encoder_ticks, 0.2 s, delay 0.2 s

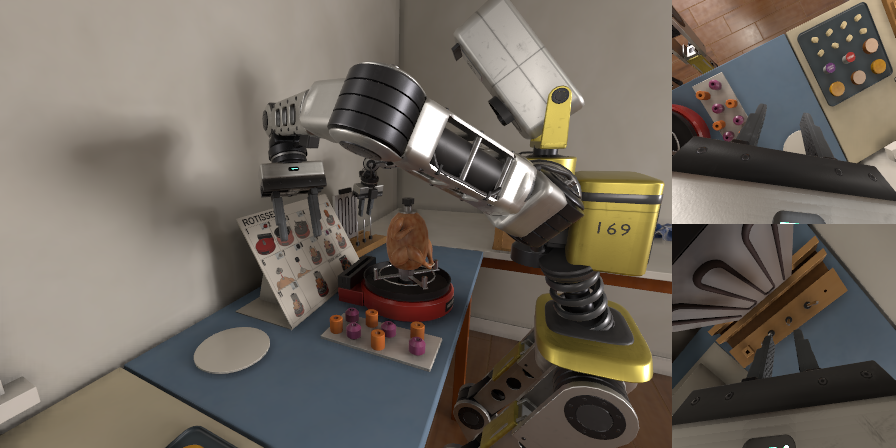R joints 105 39 -114 59 -85 74 -130, 614 -359 167, 23 -14 -96, -51 -86 1, 28. L joints 132 49 -123 90 -66 115 -5, 394 344 289, -32 25 -91, 62 78 0, 48. Torso joints 381. Base. Camera 63 768 435, 51 -83 -24, -86 -51 -3
3248,2490,748,2723,1086,2892,567,28,3550,2608,651,3077,1296,3358,1990,48,381,0,0,2048

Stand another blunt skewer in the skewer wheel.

3218,2483,770,2645,1111,2877,413,28,3549,2608,651,3077,1296,3358,1990,48,381,0,0,2048
